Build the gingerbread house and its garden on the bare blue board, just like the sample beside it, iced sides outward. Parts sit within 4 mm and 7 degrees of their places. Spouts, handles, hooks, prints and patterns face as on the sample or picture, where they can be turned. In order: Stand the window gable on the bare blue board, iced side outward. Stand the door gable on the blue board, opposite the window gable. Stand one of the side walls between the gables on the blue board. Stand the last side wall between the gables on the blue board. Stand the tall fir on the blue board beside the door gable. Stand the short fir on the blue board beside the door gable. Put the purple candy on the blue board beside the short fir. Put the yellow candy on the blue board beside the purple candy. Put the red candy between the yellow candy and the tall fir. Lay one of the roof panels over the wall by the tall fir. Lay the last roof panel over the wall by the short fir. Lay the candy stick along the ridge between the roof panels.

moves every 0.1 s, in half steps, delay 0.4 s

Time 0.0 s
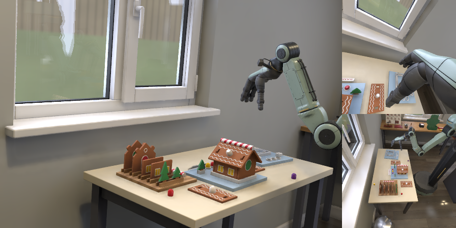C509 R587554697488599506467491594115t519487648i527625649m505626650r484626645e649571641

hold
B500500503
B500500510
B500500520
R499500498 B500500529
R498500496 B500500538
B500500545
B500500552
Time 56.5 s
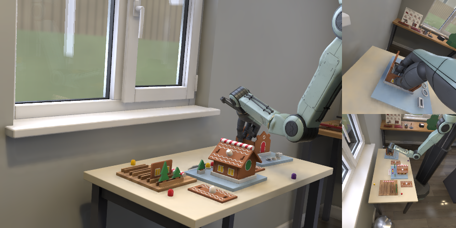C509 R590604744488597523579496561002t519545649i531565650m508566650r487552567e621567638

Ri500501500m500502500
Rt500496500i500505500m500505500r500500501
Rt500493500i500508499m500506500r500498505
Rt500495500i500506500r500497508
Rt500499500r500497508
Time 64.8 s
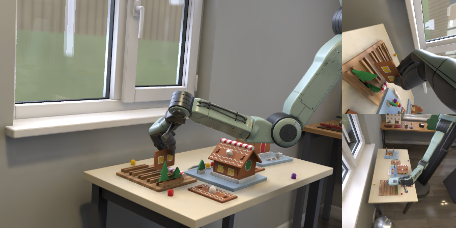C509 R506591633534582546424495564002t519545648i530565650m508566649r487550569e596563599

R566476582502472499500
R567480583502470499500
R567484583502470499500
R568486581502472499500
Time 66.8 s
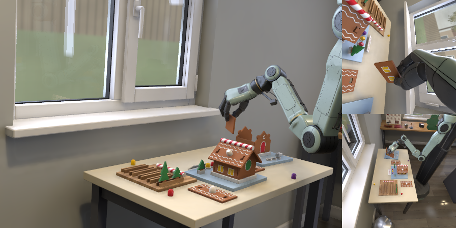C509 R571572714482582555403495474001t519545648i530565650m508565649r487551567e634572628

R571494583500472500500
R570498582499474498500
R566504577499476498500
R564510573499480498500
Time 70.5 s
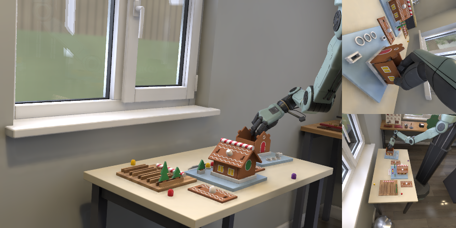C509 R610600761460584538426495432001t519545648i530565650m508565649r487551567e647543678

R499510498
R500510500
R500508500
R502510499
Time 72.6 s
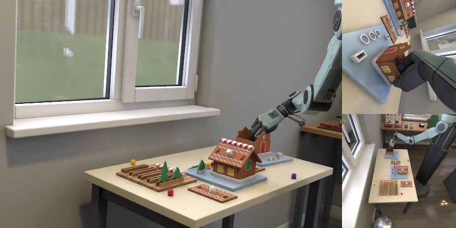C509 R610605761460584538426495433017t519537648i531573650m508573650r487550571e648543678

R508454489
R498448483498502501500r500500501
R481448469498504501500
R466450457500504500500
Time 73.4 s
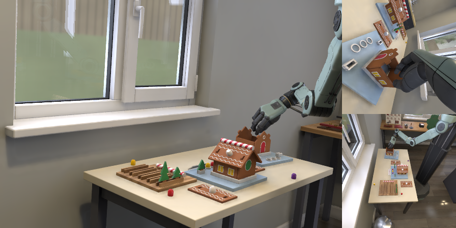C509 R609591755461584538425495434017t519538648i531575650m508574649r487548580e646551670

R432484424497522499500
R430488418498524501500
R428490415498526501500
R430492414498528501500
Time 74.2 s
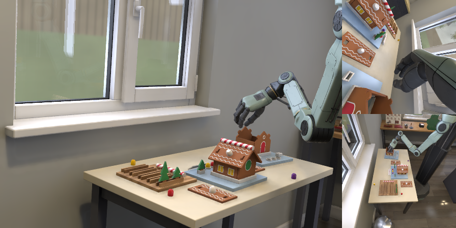C509 R583581724475585546409495459017t519538648i531575650m508574649r487548580e636570636

R437502419498524501500
R441504424498524501500
R445504427498524501500
R446504428498522501500
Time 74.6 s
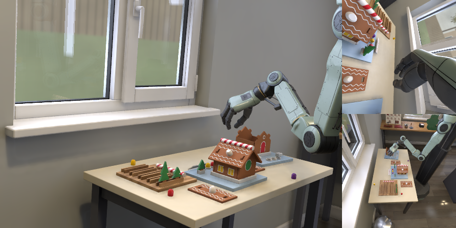C509 R568581705486587548402495480017t519538648i531575650m508574649r487548580e636574618

R447506430496520502500
R447506432497522504500
R447506432498522501500
R447506430498522501500
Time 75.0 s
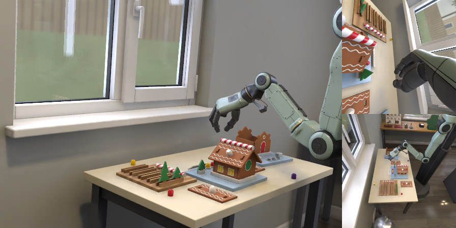C509 R555582688496587549400496499017t519538649i531575650m508574649r487548580e638575609

R446506428496522502500
R444508425496524502500
R440508422496526502500
R438508417496526502500
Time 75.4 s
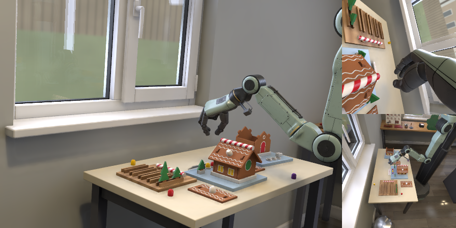C509 R544583673504588548401496516017t519538648i531575650m508574649r487548580e637575607

R436508413496526502500
R436510413496528502500
R436510413496528502500
R436508413496526502500
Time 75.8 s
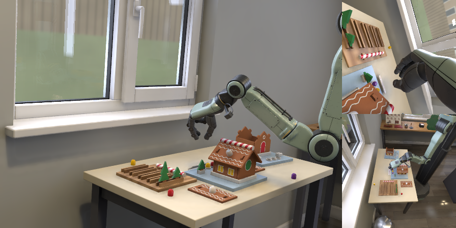C509 R532585656512589544406495535017t519538648i531575650m508574649r487548580e627574607

R438508412498524501500
R438510412498520501500
R442510417496514502500
R448508425496510502500
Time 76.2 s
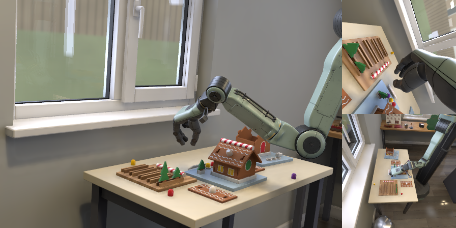C509 R520587639519590540415495552017t519538648i531575650m508574649r487548580e615571604

R457506438498506501500
R467506449
R478510464498500501500
R490512483
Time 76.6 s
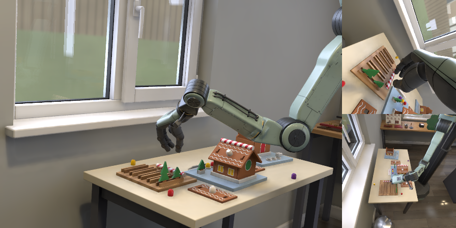C509 R505589617525590535424495565017t519538648i531575650m508574649r487548580e596563595

R496512495498500501500
R500512500
R501508502
R501504502
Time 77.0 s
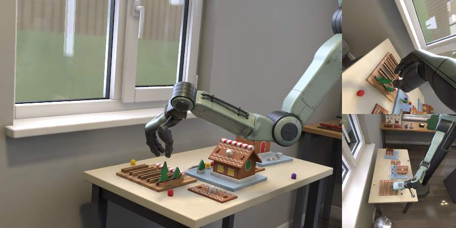C509 R499591608525590535426495567017t519538648i531575650m508574649r487548580e591560591

R500502500
hold
hold
R503508501
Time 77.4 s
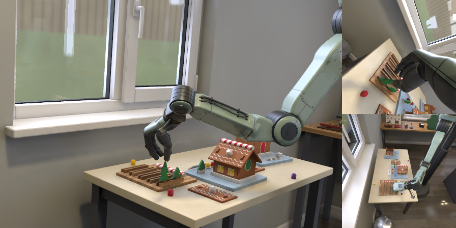C509 R499593607525591534426495567017t519538648i531575650m508574649r487548580e591560591

R506518504
R506526504
R504528505
R504528505
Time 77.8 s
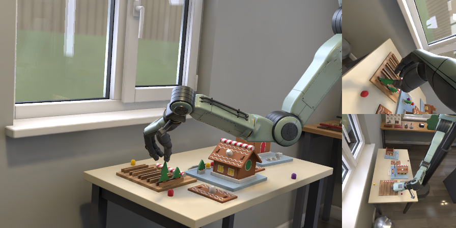C509 R499594607525591534426495567017t519538648i531575650m508574649r487548580e591560591

R504526505
R504524505
R504524505
R504522505
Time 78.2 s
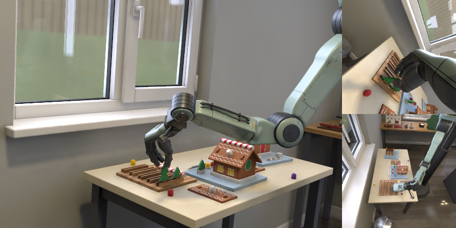C509 R500600608525591534426496567017t519538648i531575650m508574649r487548580e593561592

R502516504
R501508502
hold
hold
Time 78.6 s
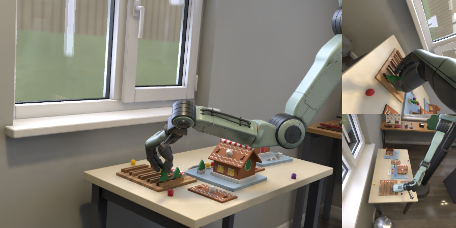C509 R501605609525591534426496567017t519538648i531575650m508574649r487548580e595562592

hold
Rt500503500i500496500m500497500
Rt500504500i500494500m500496500
Rt500504500i500494499m500496500
Rt500504500i500494499m500496500
Rt500504500i500495500m500496500
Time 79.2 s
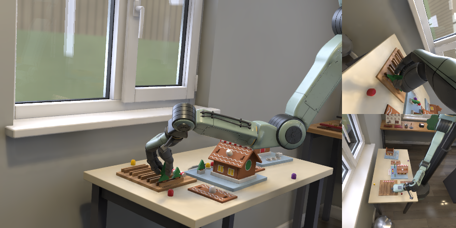C509 R501606609525591534426495567017t519538648i531574650m508574649r487548580e595562593

Rt500504500m500496500
Rt500499500i499501500m500495500
Rt500504499i499498499m500499499
Rt501510497i499495498m500498498r500501497
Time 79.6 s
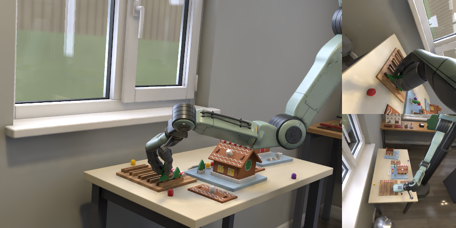C509 R501606609525591534426495567006t520543649i531567650m508569650r487548580e595562593

Rt501516494i498492497m500496497r500500496
R500494500
R500482500t502514495i498492497m499493497r500500497
R500472500r500500497
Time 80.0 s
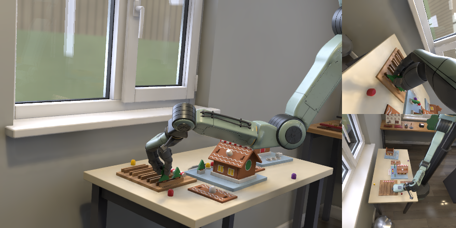C509 R501606609525591534426495567004t519543649i531566650m508566650r487548580e595562593

R501466502r500500497
R510458511m500494498r500501497
R523446525502502499500r500501497
R539444544502506499500
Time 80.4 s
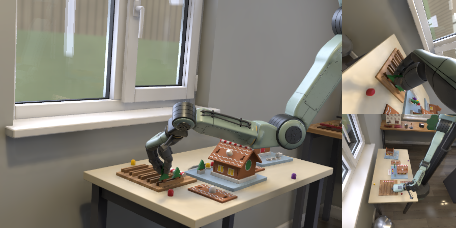C509 R501604609525591534426495567001t519545648i530565650m508567649r487549575e595562592

R552448562500508500500t501514496m499494497r500501497
R563456572500508500500
R569464578501508497500
R569470580501508497500r500502498
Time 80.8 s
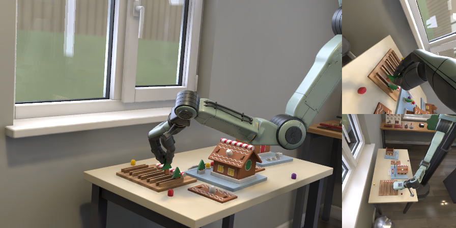C509 R504594613525591534426495568001t519545648i530565650m509567649r487549571e597564594

R569476580502508499500
R570480582502508499500
R570482582
R572486581
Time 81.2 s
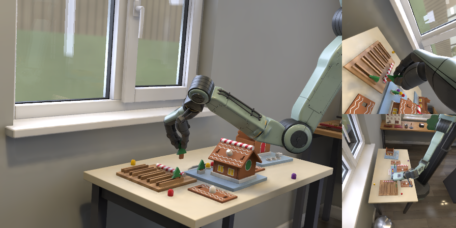C509 R516585627526591533430495571001t519545648i530565650m508567649r487550568e604567599

R574490580
R574492580
R574494580
R574496580
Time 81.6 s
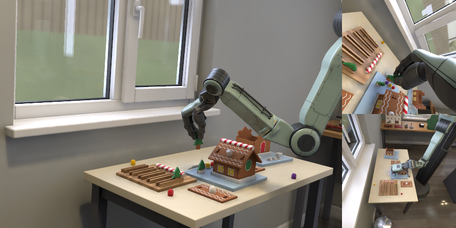C509 R532580645528591531433495574001t519545648i530565650m508567649r487552567e614571605

R576498579
R576500579
R575502577
R577504576
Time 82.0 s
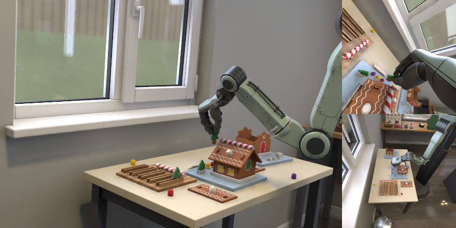C509 R550579665528591531433495574001t519545648i530565650m508567649r487552567e628574609

R577508576
R577510576
R578514576
R578518574
